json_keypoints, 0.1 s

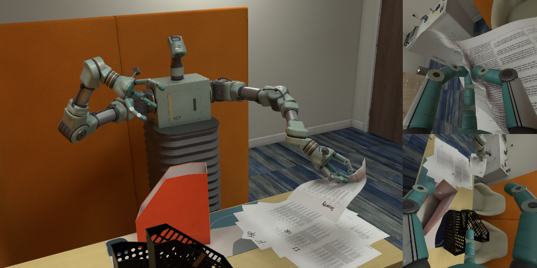R 459 -252 552, 43 72 -54, 90 -28 34, 126, tips 0 -71 147, 61 35 147, -61 35 147. L 821 344 271, 75 41 -52, 36 -91 -21, 1, tips 0 13 143, 9 -5 143, 2 0 144. Camera 1795 -608 928, -87 35 -34, 39 92 -4
{"right": {"points": [407.6, -338.5, 617.3, 393.8, -231.3, 527.8, 524.6, -272.2, 577.1], "thumb": [0.0, -71.0, 146.9], "index": [61.3, 35.3, 147.1], "middle": [-61.3, 35.3, 147.1]}, "left": {"points": [731.3, 294.5, 333.0, 825.1, 334.2, 268.7, 817.5, 353.5, 273.0], "thumb": [0.0, 13.5, 143.4], "index": [9.4, -5.0, 142.6], "middle": [1.7, -0.4, 143.9]}}

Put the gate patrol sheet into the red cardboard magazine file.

{"right": {"points": [438.2, -317.5, 626.5, 431.1, -208.1, 545.1, 548.3, -259.5, 570.3], "thumb": [0.0, -65.8, 146.1], "index": [52.3, 30.3, 147.1], "middle": [-52.3, 30.3, 147.1]}, "left": {"points": [681.7, 283.1, 353.1, 779.5, 288.4, 278.6, 764.3, 340.5, 282.3], "thumb": [0.0, -13.0, 125.7], "index": [-21.2, 11.9, 114.6], "middle": [33.7, 19.5, 106.8]}}
